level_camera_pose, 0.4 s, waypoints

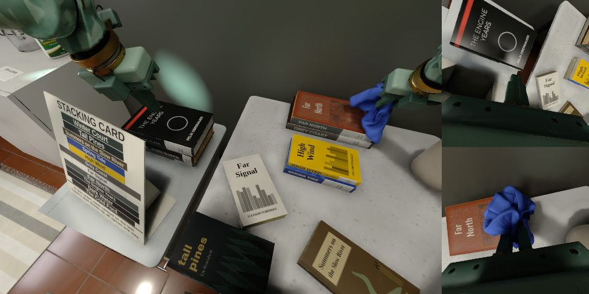R 445 314 395, 17 87 47, 94 0 -35, 11. L -144 247 308, 24 93 26, 96 -20 -19, 0. Base. Head 9 52. Camera 1193, 0 78 62, 100 0 0
R611579349517587547594500465011 L464562327524593526596480481000 B500500500 E500500

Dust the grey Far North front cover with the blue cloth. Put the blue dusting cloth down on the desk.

R612590349517586547594500465006 L464562327524594525596481481000 B500500501
